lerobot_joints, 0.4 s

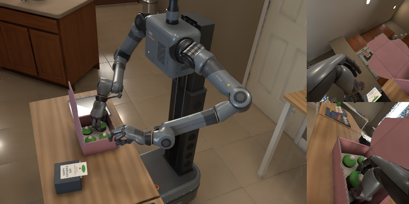R joints 15 30 -55 111 15 -58 25, 459 5 52, 0 0 -100, 76 65 0, 45, tips 16 15 123, 26 77 125, 6 76 125, -13 41 61. L joints -27 72 -12 121 45 21 9, 500 304 220, 67 -39 -64, -54 34 -77, 24, tips 17 -27 123, 25 -67 125, 6 -67 125, -13 -40 67. Torso joints 747. Base. Camera 850 1164 1129, -42 -68 -60, -87 49 5
{"right_j1.pos": 15.1, "right_j2.pos": 30.2, "right_j3.pos": -55.4, "right_j4.pos": 110.6, "right_j5.pos": 14.6, "right_j6.pos": -58.4, "right_j7.pos": 25.0, "right_grip.pos": 47, "right_thumb_x.pos": 16.5, "right_thumb_y.pos": 14.6, "right_thumb_z.pos": 123.3, "right_index_x.pos": 26.3, "right_index_y.pos": 76.7, "right_index_z.pos": 124.8, "right_middle_x.pos": 5.6, "right_middle_y.pos": 75.7, "right_middle_z.pos": 125.0, "right_ring_x.pos": -13.3, "right_ring_y.pos": 41.5, "right_ring_z.pos": 61.4, "left_j1.pos": -27.5, "left_j2.pos": 72.3, "left_j3.pos": -11.7, "left_j4.pos": 120.5, "left_j5.pos": 44.7, "left_j6.pos": 21.4, "left_j7.pos": 9.3, "left_grip.pos": 25, "left_thumb_x.pos": 17.2, "left_thumb_y.pos": -26.6, "left_thumb_z.pos": 123.0, "left_index_x.pos": 25.3, "left_index_y.pos": -67.1, "left_index_z.pos": 124.9, "left_middle_x.pos": 5.6, "left_middle_y.pos": -66.9, "left_middle_z.pos": 124.7, "left_ring_x.pos": -13.1, "left_ring_y.pos": -40.2, "left_ring_z.pos": 66.7, "t1.pos": 747.1, "forward.pos": 0.0, "left.pos": 0.0, "turn_left.pos": 0.0}

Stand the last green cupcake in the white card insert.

{"right_j1.pos": 14.8, "right_j2.pos": 29.9, "right_j3.pos": -55.6, "right_j4.pos": 109.4, "right_j5.pos": 14.1, "right_j6.pos": -57.3, "right_j7.pos": 24.9, "right_grip.pos": 47, "right_thumb_x.pos": 16.5, "right_thumb_y.pos": 13.6, "right_thumb_z.pos": 123.3, "right_index_x.pos": 26.2, "right_index_y.pos": 76.7, "right_index_z.pos": 124.8, "right_middle_x.pos": 5.6, "right_middle_y.pos": 75.8, "right_middle_z.pos": 125.0, "right_ring_x.pos": -13.2, "right_ring_y.pos": 41.5, "right_ring_z.pos": 61.3, "left_j1.pos": -27.5, "left_j2.pos": 72.3, "left_j3.pos": -11.6, "left_j4.pos": 120.5, "left_j5.pos": 44.7, "left_j6.pos": 21.5, "left_j7.pos": 9.3, "left_grip.pos": 25, "left_thumb_x.pos": 17.3, "left_thumb_y.pos": -26.3, "left_thumb_z.pos": 123.0, "left_index_x.pos": 25.3, "left_index_y.pos": -67.4, "left_index_z.pos": 124.6, "left_middle_x.pos": 5.6, "left_middle_y.pos": -67.3, "left_middle_z.pos": 124.4, "left_ring_x.pos": -13.1, "left_ring_y.pos": -40.2, "left_ring_z.pos": 67.4, "t1.pos": 747.1, "forward.pos": 0.0, "left.pos": 0.0, "turn_left.pos": 0.0}
